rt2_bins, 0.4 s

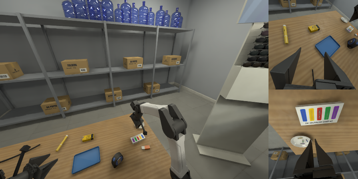R 446 -183 60, 35 11 -93, -31 95 0, 11. L 320 356 114, 61 -54 -58, -60 -79 11, 75. Camera -71 -23 677, 87 -22 -43, -25 -97 0

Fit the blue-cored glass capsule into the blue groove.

0 178 114 112 128 128 138 217 128 128 128 128 128 128 0
